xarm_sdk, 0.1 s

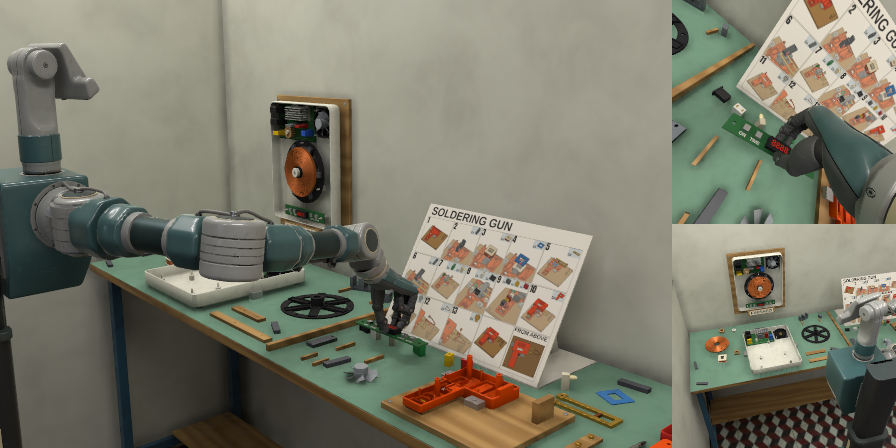R 586 -397 67, 1 1 -100, 100 2 1, 15, tips 15 33 124, 23 63 125, 6 63 125, -10 41 57, -21 40 52. Base. Camera -391 -1460 605, 60 77 -22, 78 -62 -1
arm.set_servo_cartesian([586.0, -396.8, 67.1, 179.3, -0.4, 91.1])
arm.set_gripper_position(132)
arm.move_thumb(15.1, 32.9, 124.2)
arm.move_index(23.4, 62.6, 125.2)
arm.move_middle(5.8, 63.0, 124.9)
arm.move_ring(-9.6, 41.5, 57.0)
arm.move_little(-21.2, 40.1, 51.7)
base.move(0.0, 0.0, 0.0)

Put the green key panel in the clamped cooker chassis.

arm.set_servo_cartesian([576.9, -355.2, 93.5, 179.5, -0.4, 91.2])
arm.set_gripper_position(2)
arm.move_thumb(17.2, 50.1, 118.9)
arm.move_index(22.8, 53.9, 122.8)
arm.move_middle(5.4, 55.4, 122.4)
arm.move_ring(-9.7, 42.1, 55.6)
arm.move_little(-21.1, 40.8, 51.1)
base.move(0.0, 0.1, 0.0)
